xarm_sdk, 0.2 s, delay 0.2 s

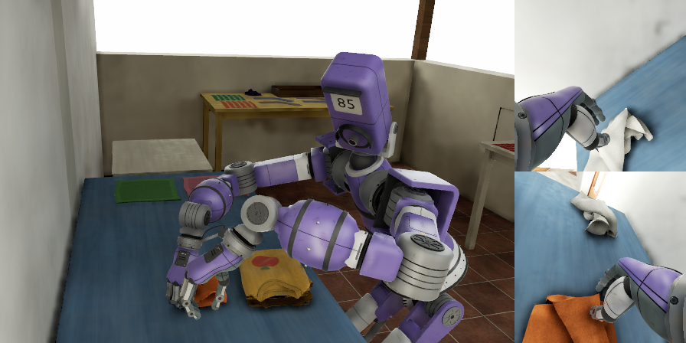R 572 1 831, -10 -14 -98, 57 80 -17, 30, tips 15 24 125, 21 69 125, 4 69 125, -13 70 122. L 579 290 1012, 0 0 -100, -100 1 0, 24, tips 15 -27 124, 21 -66 125, 4 -66 125, -13 -67 122. Base. Camera 715 1058 1560, -27 -91 -32, -96 27 5
right.set_servo_cartesian([571.9, 1.3, 830.9, -170.0, -0.3, 144.6])
right.set_gripper_position(264)
right.move_thumb(14.8, 24.5, 124.6)
right.move_index(20.9, 69.1, 125.4)
right.move_middle(4.0, 69.4, 125.4)
right.move_ring(-12.7, 70.0, 121.6)
left.set_servo_cartesian([578.7, 290.3, 1011.5, 179.8, -0.2, -90.4])
left.set_gripper_position(213)
left.move_thumb(14.7, -27.1, 124.3)
left.move_index(20.9, -66.2, 125.3)
left.move_middle(4.1, -66.2, 125.3)
left.move_ring(-12.8, -67.0, 121.7)
base.move(0.0, 0.0, 0.0)

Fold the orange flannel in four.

right.set_servo_cartesian([571.9, 1.3, 827.8, -170.1, -0.3, 144.6])
right.set_gripper_position(263)
right.move_thumb(14.8, 24.5, 123.6)
right.move_index(20.9, 69.2, 125.4)
right.move_middle(4.0, 69.4, 125.3)
right.move_ring(-12.7, 70.1, 121.6)
left.set_servo_cartesian([578.5, 290.5, 1011.6, 179.8, -0.2, -90.4])
left.move_thumb(14.7, -26.7, 124.6)
left.move_index(20.9, -65.9, 125.3)
left.move_ring(-12.8, -67.0, 121.6)
